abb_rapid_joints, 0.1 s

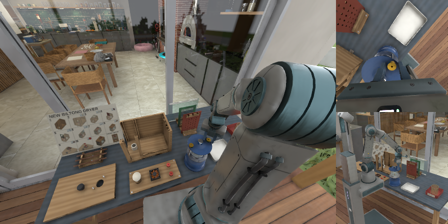R joints 78 5 51 132 -5 44 -162, 353 -162 219, 1 0 -100, -66 -75 -1, 35. Torso joints 497. Base. Camera 7 135 758, 75 -14 -65, -18 -98 0
MoveAbsJ [78.0,5.1,50.7,132.0,-4.9,44.3,-162.4], vmax, fine, tool0;
g_MoveTo 34.8;
Set_torso [497.5];
Set_base [0.0,0.0,0.0];

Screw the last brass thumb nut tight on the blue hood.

MoveAbsJ [78.0,5.0,50.7,132.0,-4.7,44.5,-162.6], vmax, fine, tool0;
g_MoveTo 0.0;
